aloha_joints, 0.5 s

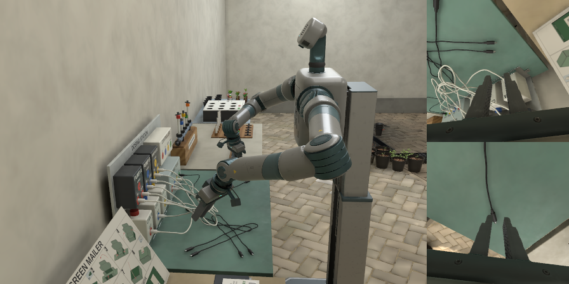R joints 51 58 -80 125 68 -94 -141, 371 -320 72, -21 -12 -97, 47 -88 1, 22. L joints 33 89 -56 126 71 -37 7, 495 403 195, 47 -34 -81, 58 82 0, 25. Torso joints 826. Base. Camera 288 1671 887, 11 -94 -31, -99 -11 -3
[0.570, 1.547, -0.980, 2.201, 1.235, -0.637, 0.116, 0.20, 0.885, 1.010, -1.403, 2.187, 1.185, -1.634, -2.454, 0.17, 0.826, 0.000, 0.000, 0.000]

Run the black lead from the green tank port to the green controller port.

[0.570, 1.546, -0.979, 2.200, 1.236, -0.638, 0.115, 0.20, 0.868, 1.016, -1.486, 2.267, 1.062, -1.642, -2.700, 0.17, 0.826, 0.000, 0.000, 0.000]
